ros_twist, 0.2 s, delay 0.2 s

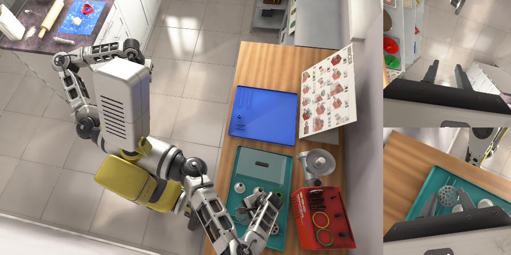R 26 -439 939, -32 36 -88, 64 77 7, 50. L 389 205 1125, 0 0 -100, -27 96 0, 40. Base. Camera -113 -379 2076, 34 25 -90, 43 -90 -9

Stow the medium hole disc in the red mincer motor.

right_twist: {linear: {x: 0.092, y: -0.172, z: 0.136}, angular: {x: -0.15, y: -0.75, z: 0.68}}
right_gripper: {position: 0.040}
left_twist: {linear: {x: 0.000, y: 0.000, z: 0.000}, angular: {x: 0.00, y: 0.00, z: 0.00}}
left_gripper: {position: 0.040}
cmd_vel: {linear: {x: 0.000, y: 0.000}, angular: {z: 0.00}}
